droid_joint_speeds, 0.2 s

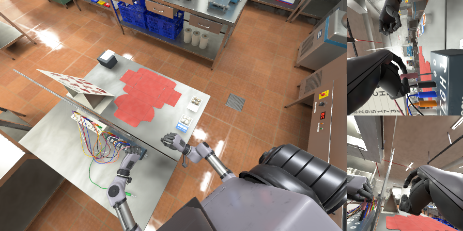R joints -33 -3 106 137 -45 -118, 333 -35 175, 73 63 -28, 44 -10 89, 8, tips 15 30 108, 22 63 109, 5 43 74, -11 40 66, -27 38 60. L joints -22 8 116 80 -46 -136, 414 132 133, 89 -20 -42, 7 96 -29, 1, tips 15 -34 108, 22 -56 109, 5 -45 62, -12 -43 55, -28 -41 50. Torso joints 577. Base. Head -34 69. Camera 206 -32 861, 30 -20 -93, -57 -82 0

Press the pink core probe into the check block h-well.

[0.00, 0.00, 0.00, 0.00, 0.00, 0.00, 0.91, 0.000, 0.000, 0.000, 0.000, 0.000, 0.000, 0.000, 0.000, 0.000, 0.000, 0.000, 0.000, 0.000, 0.000, 0.000, 0.01, 0.02, -0.03, 0.03, 0.01, -0.02, 1.00, 0.000, 0.000, 0.000, 0.000, 0.000, 0.000, 0.000, 0.000, 0.000, 0.000, 0.000, 0.000, 0.000, 0.000, 0.000, 0.000, 0.000, 0.000, 0.00, 0.00, 0.00]
